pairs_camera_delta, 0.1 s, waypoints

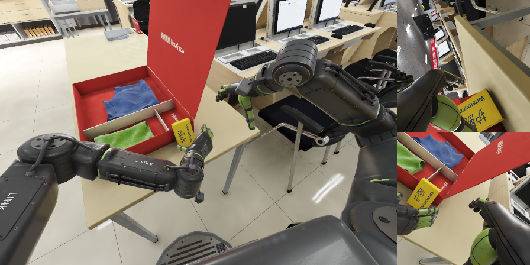R 111 -60 488, 0 66 75, -52 -64 56, 96, tips 15 -31 112, 21 124 112, 4 124 113, -13 124 110, -29 120 89. L -24 31 574, -47 -29 83, -85 39 -34, 96, tips 15 9 124, 21 -102 126, 4 -103 126, -12 -103 122, -28 -102 104. Base. Head -16 49. Camera 520, 0 -66 -75

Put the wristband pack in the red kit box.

R: rotation rx=-0.1 ry=-0.1 rz=+0.3 thumb thumb_x=+0 thumb_y=+0 thumb_z=+0 index index_x=+0 index_y=+0 index_z=+0 middle middle_x=+0 middle_y=-1 middle_z=+1 ring ring_x=+0 ring_y=+0 ring_z=+0 little little_x=+0 little_y=-1 little_z=+1 | L: position x=-5 y=-2 z=+6 rotation rx=+0.0 ry=+0.1 rz=+0.0 thumb thumb_x=+0 thumb_y=+1 thumb_z=+0 index index_x=+0 index_y=-1 index_z=+0 middle middle_x=+0 middle_y=+1 middle_z=+0 ring ring_x=+0 ring_y=+0 ring_z=+0 | base forward=+0 left=+0 turn_left=+0.0 | head pan=+0.7 tilt=+0.0
